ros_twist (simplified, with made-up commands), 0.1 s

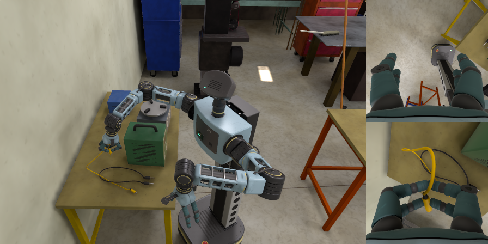R 568 -299 234, 23 -12 -97, -96 13 -25, 0, tips 19 -3 109, 19 7 110, -19 11 107, -19 -12 108. L 437 312 382, 0 0 -100, 0 -100 0, 112, tips 19 66 131, 19 -66 131, -19 -66 131, -19 66 131. Base. Camera 727 787 1268, -40 -67 -63, -86 51 1

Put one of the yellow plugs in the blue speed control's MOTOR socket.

right_twist: {linear: {x: -0.015, y: -0.176, z: 0.180}, angular: {x: 0.03, y: -0.30, z: -0.49}}
right_gripper: {position: 0.000}
right_thumb: {thumb_x: 0.000, thumb_y: 0.000, thumb_z: 0.000}
right_index: {index_x: 0.000, index_y: 0.000, index_z: 0.000}
right_middle: {middle_x: 0.000, middle_y: 0.000, middle_z: 0.000}
right_ring: {ring_x: 0.000, ring_y: 0.000, ring_z: 0.000}
left_twist: {linear: {x: 0.000, y: 0.000, z: 0.000}, angular: {x: 0.00, y: 0.00, z: 0.00}}
left_gripper: {position: 0.112}
left_thumb: {thumb_x: 0.000, thumb_y: 0.000, thumb_z: 0.000}
left_index: {index_x: 0.000, index_y: 0.000, index_z: 0.000}
left_middle: {middle_x: 0.000, middle_y: 0.000, middle_z: 0.000}
left_ring: {ring_x: 0.000, ring_y: 0.000, ring_z: 0.000}
cmd_vel: {linear: {x: 0.000, y: 0.000}, angular: {z: 0.00}}
